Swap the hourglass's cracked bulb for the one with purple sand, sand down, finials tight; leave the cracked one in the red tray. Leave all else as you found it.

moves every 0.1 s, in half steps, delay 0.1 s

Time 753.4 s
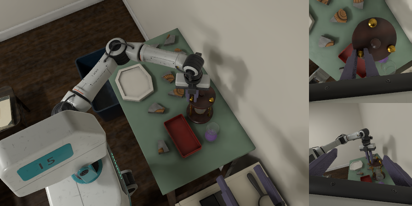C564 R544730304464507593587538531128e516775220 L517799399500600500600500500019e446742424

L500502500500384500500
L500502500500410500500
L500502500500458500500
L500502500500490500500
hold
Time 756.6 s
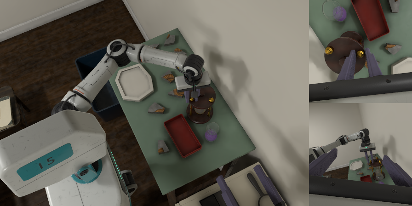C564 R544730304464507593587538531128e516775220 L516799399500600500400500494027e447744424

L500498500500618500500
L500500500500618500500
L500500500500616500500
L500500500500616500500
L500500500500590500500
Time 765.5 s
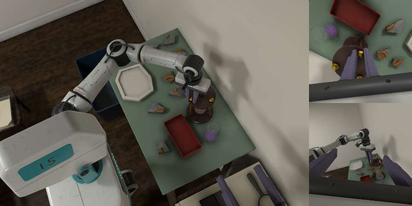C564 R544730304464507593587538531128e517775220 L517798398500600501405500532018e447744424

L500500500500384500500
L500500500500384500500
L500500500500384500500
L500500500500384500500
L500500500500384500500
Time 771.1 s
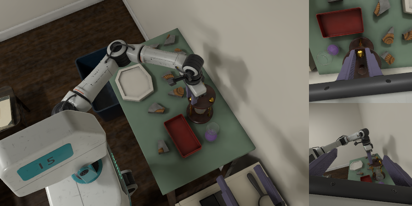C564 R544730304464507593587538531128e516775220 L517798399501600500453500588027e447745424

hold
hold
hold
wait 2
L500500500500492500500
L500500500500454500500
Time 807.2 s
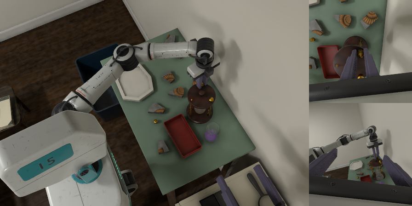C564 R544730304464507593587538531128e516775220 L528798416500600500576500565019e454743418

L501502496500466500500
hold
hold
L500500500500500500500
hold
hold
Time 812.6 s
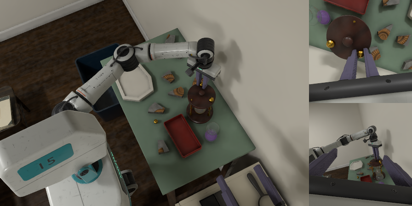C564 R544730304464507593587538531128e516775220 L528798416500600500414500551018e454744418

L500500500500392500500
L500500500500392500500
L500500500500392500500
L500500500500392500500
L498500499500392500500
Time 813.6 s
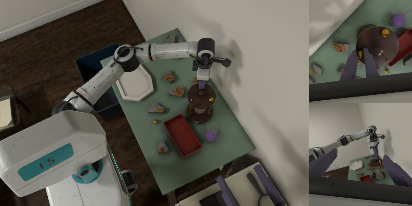C564 R544730304464507593587538531128e516775220 L528798416500600500507500400018e455744418

L501500498500392500500
L501500498500392500500e503494499
L499500496500392500500
L501500496500392500500
L501500498498392499500
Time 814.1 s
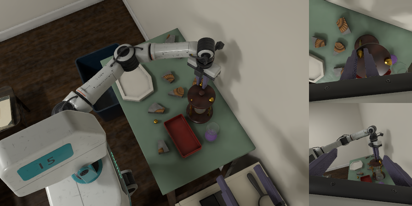C564 R544730304464507593587538531128e516775220 L528798416500600500584500446018e454744418

L501502498498392499500
L501500496500392500500
L501500496500392500500
L501500496500392500500
L501502498500392500500
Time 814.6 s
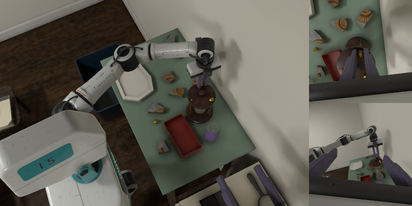C564 R544730304464507593587538531128e516775220 L528798416500600500589500546018e454744418

L501500498500400500500
L501498496498438499500
L503494497498478499500
L501490498
L501488498
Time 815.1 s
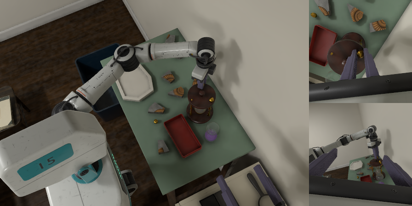C564 R544730304464507593587538531128e516775220 L528797416500600500548500588018e454744418

L500492500
L499496502
hold
hold
L498476499503522499500
L490456499501546498500
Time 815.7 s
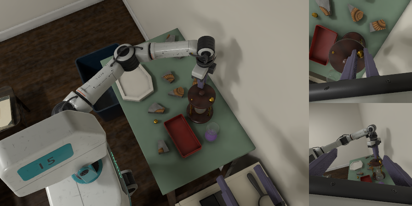C564 R544730304464507593587538531128e516775220 L528796415500600499548500587018e455743417

L463460497500566500500
L431478497499580502500
L408496497499590502500
L397512497499594502500
L406540502497596501500
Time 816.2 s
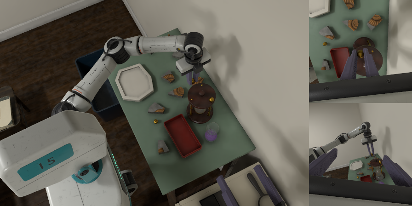C564 R544730304464507593587538531128e516775220 L515789415501600501592499540018e443741426

L423566508497598503500e423530536
L437584516499598504500
L445594518499596502500
L448598520500596500500
L450598520500594500500
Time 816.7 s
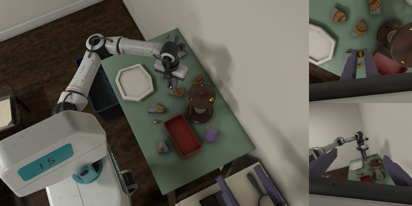C564 R544730304464507593587538531128e516775220 L494807418500600500587500450018e422750436

L453600517500590500500
L459600515498580499500
L473588511498552499500
L487572506500524500500
L496550501
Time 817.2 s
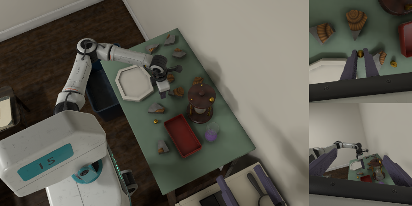C564 R544730304464507593587538531128e516775220 L483834423500600499530499404018e410759439

L500530500
L500512500501500498500
L500504500
hold
hold
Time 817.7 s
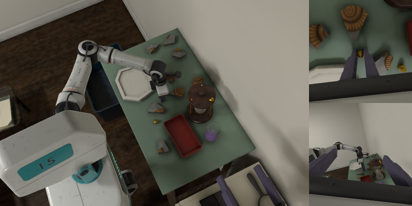C564 R544730304464507593587538531128e516775220 L482842423500600500526500403018e410761438

L500500500500500500512
hold
hold
hold
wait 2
L500496500
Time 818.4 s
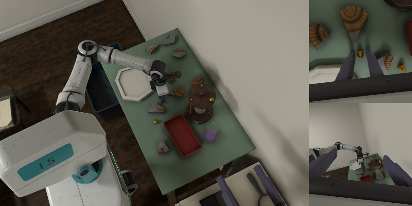C564 R544730304464507593587538531128e516775220 L482842423500600500526500403030e410762438

L500472500
L503442499500506500500e501476503
L515420495500528500500e515470501
L527408489500554500500e530470498
L540406484499576502500
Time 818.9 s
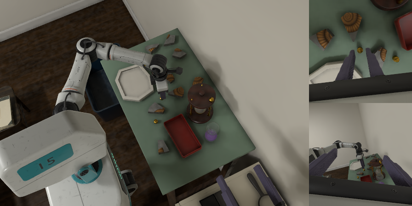C564 R544730304464507593587538531128e516775220 L485828422500600500511500401030e410757439

L545408482499590502500
L547408481500596500500
L547408481500598500500
L550412480500598500500
L555418477500598500500
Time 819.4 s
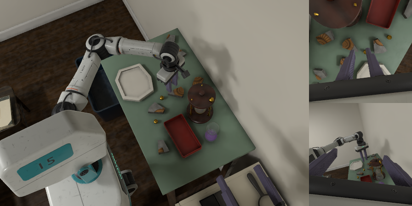C564 R544730304464507593587538531128e516775220 L497802417500600500431500428030e424749436

L563436472502600501500
L573456467502600501500
L584478460500598500500
L592492457501598498500
L595498455501596498500
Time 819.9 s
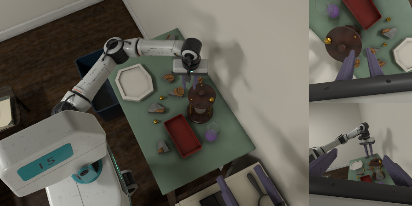C564 R544730304464507593587538531128e516775220 L517789407499600500401499514030e445742425

L592500457501592498500
L577500464501578498500
L558500474501558498500
L532500488501532496500
hold
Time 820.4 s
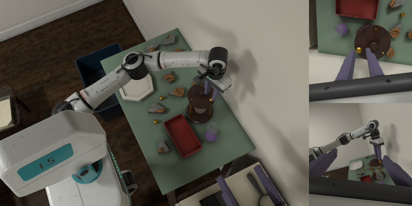C564 R544730304464507593587538531128e516775220 L537788397499600500435500576030e465739404

hold
hold
L503502499500500500500
L503512499500514500500
L500534500500536500500
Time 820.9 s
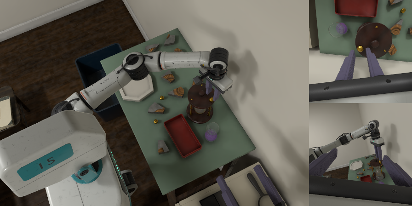C564 R544730304464507593587538531128e516775220 L537789397500600500437500578030e465739405

L499546502500550500500
L500548500500552500500
L501534498500538500500
L500516500500518500500
hold
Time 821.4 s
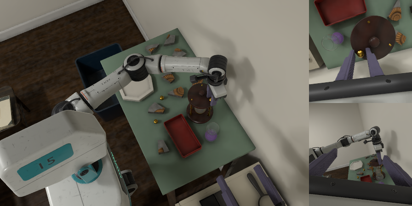C564 R544730304464507593587538531128e516775220 L537799397500600500471500596030e464744407

hold
hold
L500498500500498500470
hold
L500500500500500500500
hold
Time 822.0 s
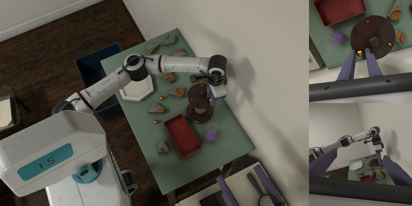C564 R544730304464507593587538531128e516775220 L537799397500600500471500596019e464744407

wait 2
L500502500
L500508500
L500510500500490500500
L499510502500474500500
L499510502500456500500
L500510500500438500500
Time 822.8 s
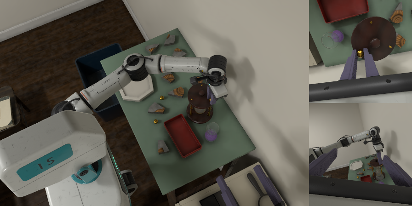C564 R544730304464507593587538531128e516775220 L537799397501600500454500589018e464744407

L500510500499446502500
L500510500499472502500
hold
hold
L499508502500454500500
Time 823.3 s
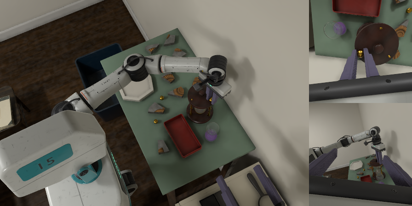C564 R544730304464507593587538531128e516775220 L537799397500600500434500575018e464744407

L499508502500408500500
L499506502500394500500
L500504500500392500500
L500504500500390500500
L500502500500390500500
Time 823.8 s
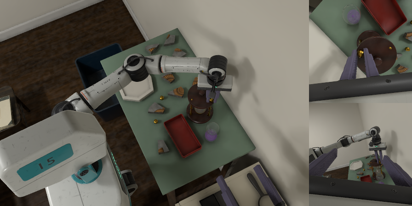C564 R544730304464507593587538531128e516775220 L537799397500600500400500500018e464744407

L500502500500392500500
L500502500500392500500
L500502500500392500500
L500502500500392500500
L500502500500392500500
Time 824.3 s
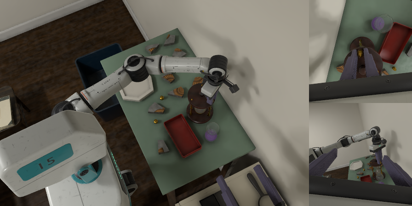C564 R544730304464507593587538531128e516775220 L537799397500600500459500409018e464745406

L500502500500392500500
L500502500500392500500
L500502500500392500500
L500502500500392500500
L500502500500394500500
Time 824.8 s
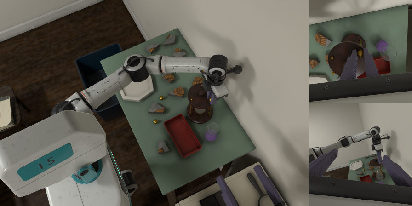C564 R544730304464507593587538531128e516775220 L537799397500600500549500413018e464745406

L500502500500394500500
L500502500500392500500
L500502500500392500500
L500502500500392500500
L500502500500392500500
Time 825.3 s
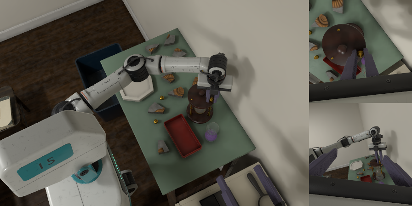C564 R544730304464507593587538531128e516775220 L537799397500600499600500507018e464745407

L500502500500392500500
L500502500500392500500
L500502500500400500500
L500502500500438500500
hold
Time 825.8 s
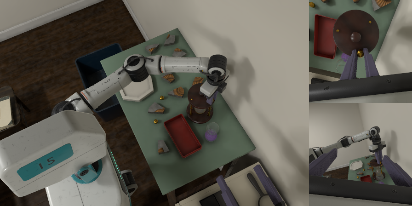C564 R544730304464507593587538531128e516775220 L537799397500600500558500581018e464746407

hold
hold
L500502500500500500510
L500502500500500500509
hold
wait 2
